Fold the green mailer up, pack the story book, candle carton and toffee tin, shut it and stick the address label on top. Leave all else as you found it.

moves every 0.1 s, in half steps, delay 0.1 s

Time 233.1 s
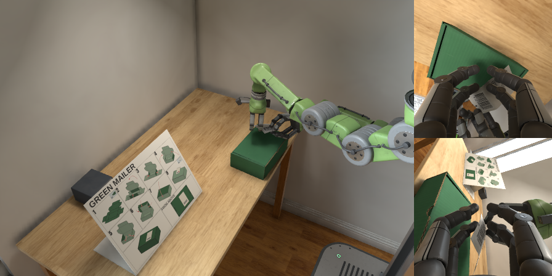C539 R567720531409511461480404519012t518486646i518514646m482514646r482485648e678702501 L547721539500600500512500599012t518514646i518486646m482486646r482514646e590665475

L484494466
L487494468
L491496477
hold
L501498498
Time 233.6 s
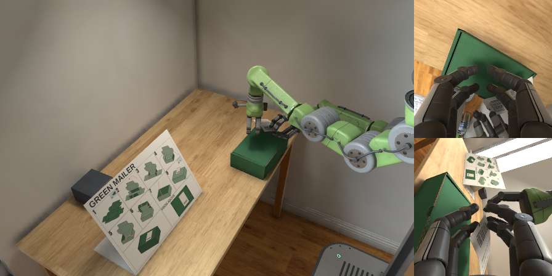C539 R567720531409511461480404519012t518486646i518514646m482514646r482486647e678702501 L544720532500600500512500599012t518514646i518486646m482486646r482514646e588667470

hold
hold
Rr500499499
Rr500499499
Rr500499500
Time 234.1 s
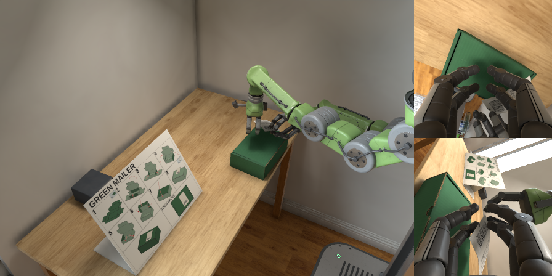C539 R567720531409511461480404519012t518486646i518514646m482514646r482486646e678702501 L544720532500600500512500599012t518514646i518486646m482486646r482514646e588667470

hold
R501498498498498499500 L501496496500498500500t500497500i500503500m500503500r500497500
R501498498499488494500 L498488496500492500500t500496500i500504500m500504500r500496500
R500498500498476489500 L495482497500486500500t500496500i500504500m500504500r500496500
R499498502497470486500 L496482499500482500500t500496500i500505500m500505500r500496500
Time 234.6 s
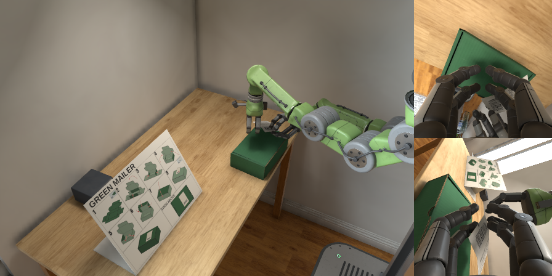C539 R567720531411513456477405519012t518486646i518514646m482514646r482485646e677702502 L543718532500600500509500600006t518511646i518489646m482489646r482511646e588667470

R499496504496468483500 L501486503500482500500t500496500i500504500m500505500r500496500
R499496504496466483500 L506488509500482500500t500496500i500505500m500505500r500496500
R501496503496466483500r500501500 L511492512500486500500t500496500i500504500m500504500r500496500
R499498502496466483500r500501501 L516498515500490500500t500496498i500507497m500506497r500494497
R499498502496468483500 L518502516502494501500t500488494i500517491m500517491r500484492
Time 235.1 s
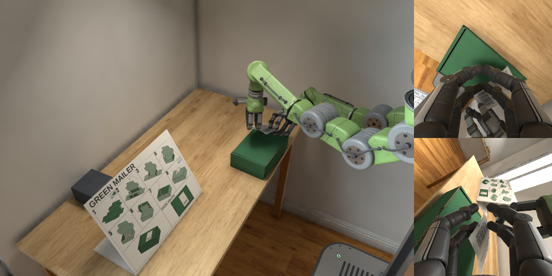C539 R568720532430522432459410513012t518486646i518514646m482514646r482485646e665697516 L544716535500600500494500600000t518506647i518493647m482494647r482507647e588665472

R499496502496468483500 L518506516t500496498i500507497m500506497r500494497
R500496500496468483500 L516508515m500505498r500495498
R497496501498468484500 L513510513i500505498
R498498499499474487500 L509510508m500505498r500495498
R499498497500486493500 Lt500497498i500505498
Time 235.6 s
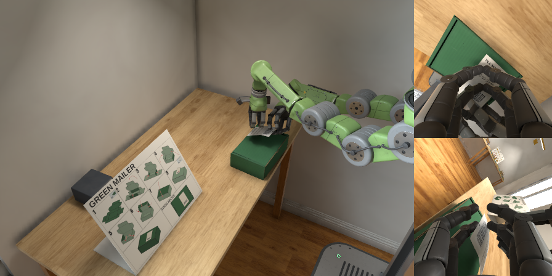C539 R568720532455527415445417502012t518486646i518514646m482514646r482486647e650688530 L548718539500600500492500600000t518506647i518494647m482494646r482507646e590665474

R502498497r500500499 Lr500496498
Lm500504498
hold
hold
hold
